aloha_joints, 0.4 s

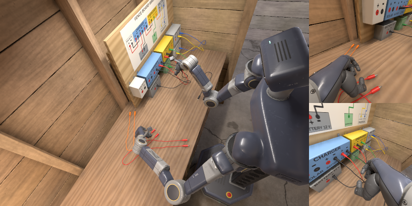R joints -7 40 7 104 -34 -105 61, 552 -282 239, 42 13 -90, 29 -96 0, 11, tips 17 29 107, 17 65 108, 6 43 74, -10 40 66, -21 39 59. L joints 44 63 -89 62 103 -44 -10, 595 142 49, -19 -48 -86, -93 36 0, 11, tips 17 -29 107, 17 -65 108, 6 -43 74, -10 -41 66, -22 -39 59. Torso joints 636. Base. Camera 201 473 1047, 37 -46 -81, -89 -44 -16
[0.774, 1.104, -1.549, 1.085, 1.792, -0.776, -0.167, 0.11, 0.017, -0.029, 0.107, 0.017, -0.065, 0.108, 0.006, -0.043, 0.074, -0.010, -0.041, 0.066, -0.022, -0.039, 0.059, -0.118, 0.704, 0.127, 1.823, -0.594, -1.833, 1.059, 0.11, 0.017, 0.029, 0.107, 0.017, 0.065, 0.108, 0.006, 0.043, 0.074, -0.010, 0.040, 0.066, -0.021, 0.039, 0.059, 0.636, 0.000, 0.000, 0.000]

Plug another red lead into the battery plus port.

[0.771, 1.091, -1.547, 1.075, 1.788, -0.770, -0.177, 0.10, 0.017, -0.029, 0.107, 0.017, -0.066, 0.108, 0.006, -0.043, 0.073, -0.010, -0.041, 0.066, -0.021, -0.040, 0.058, -0.118, 0.704, 0.127, 1.822, -0.594, -1.832, 1.060, 0.11, 0.017, 0.029, 0.107, 0.018, 0.065, 0.108, 0.006, 0.044, 0.074, -0.010, 0.040, 0.066, -0.022, 0.039, 0.059, 0.636, 0.000, 0.000, 0.000]
